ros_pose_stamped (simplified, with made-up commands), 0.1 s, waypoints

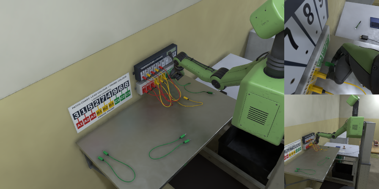R 685 -338 70, 47 36 -81, -12 -88 -46, 2, tips 18 35 106, 18 57 108, 7 46 62, -10 44 55. Base. Camera -63 693 1030, 54 -54 -65, -75 -65 -8
pose: {position: {x: 0.6854, y: -0.3382, z: 0.0701}, orientation: {x: -0.943, y: 0.116, z: -0.222, w: 0.219}}
gripper: {position: 0.0016}
thumb: {thumb_x: 0.0178, thumb_y: 0.0348, thumb_z: 0.1062}
index: {index_x: 0.0184, index_y: 0.0573, index_z: 0.1080}
middle: {middle_x: 0.0066, middle_y: 0.0457, middle_z: 0.0623}
ring: {ring_x: -0.0100, ring_y: 0.0440, ring_z: 0.0554}
base: {forward: 0.0000, left: 0.0000, turn_left: 0.000}

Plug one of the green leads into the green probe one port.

pose: {position: {x: 0.6886, y: -0.3387, z: 0.0709}, orientation: {x: -0.944, y: 0.113, z: -0.220, w: 0.217}}
gripper: {position: 0.0009}
thumb: {thumb_x: 0.0191, thumb_y: 0.0454, thumb_z: 0.1010}
index: {index_x: 0.0204, index_y: 0.0464, index_z: 0.1019}
middle: {middle_x: 0.0067, middle_y: 0.0457, middle_z: 0.0624}
ring: {ring_x: -0.0100, ring_y: 0.0438, ring_z: 0.0545}
base: {forward: 0.0003, left: 0.0000, turn_left: 0.000}
